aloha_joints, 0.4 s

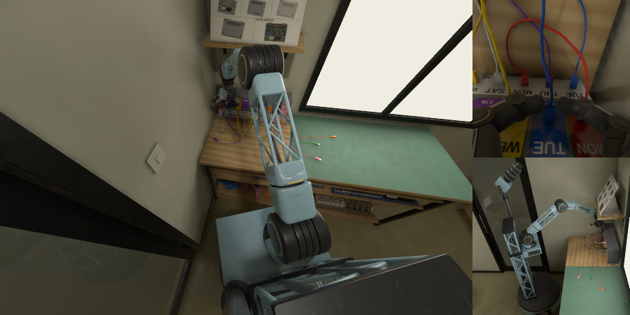R joints -2 53 3 69 -7 48 -62, 947 43 909, 18 -4 -98, 34 94 3, 15, tips 0 -20 158, 30 124 157, 0 18 160, -30 125 157. Torso joints 484. Base. Camera 11 188 1625, 56 -12 -82, -21 -98 0
[-0.032, 0.926, 0.058, 1.206, -0.128, 0.834, -1.082, 0.10, 0.000, -0.020, 0.158, 0.030, 0.124, 0.157, 0.000, 0.018, 0.160, -0.030, 0.125, 0.157, 0.484, 0.000, 0.000, 0.000]

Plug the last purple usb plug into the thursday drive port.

[-0.035, 0.788, 0.064, 1.402, -0.131, 0.783, -1.070, 0.09, 0.000, -0.020, 0.158, 0.030, 0.124, 0.157, 0.000, 0.018, 0.161, -0.030, 0.125, 0.157, 0.484, 0.000, 0.000, 0.000]
